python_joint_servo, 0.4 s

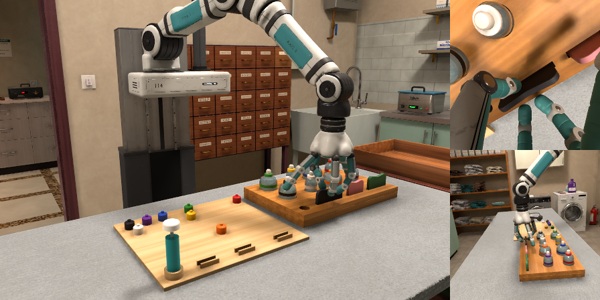R joints -22 65 69 1 46 14, 672 244 73, -1 1 -100, 99 12 0, 26, tips 0 -21 146, 112 -37 129, 12 17 147, -12 17 147, -112 -36 129. Torso joints 857. Base. Camera 1358 -375 382, -88 42 -23, 43 90 -1
arm.servo_j([-0.376, 1.136, 1.197, 0.012, 0.808, 0.250])
arm.gripper.move(0.026)
arm.move_thumb(0.000, -0.021, 0.146)
arm.move_index(0.112, -0.037, 0.129)
arm.move_middle(0.012, 0.017, 0.147)
arm.move_ring(-0.012, 0.017, 0.147)
arm.move_little(-0.112, -0.036, 0.129)
torso.move(0.857)
base.move(0.000, 0.000, 0.000)

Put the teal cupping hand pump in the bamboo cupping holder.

arm.servo_j([-0.379, 1.068, 1.232, -0.001, 0.843, 0.262])
arm.move_thumb(0.000, -0.022, 0.146)
arm.move_middle(0.013, 0.017, 0.147)
arm.move_ring(-0.012, 0.016, 0.147)
arm.move_little(-0.113, -0.036, 0.129)
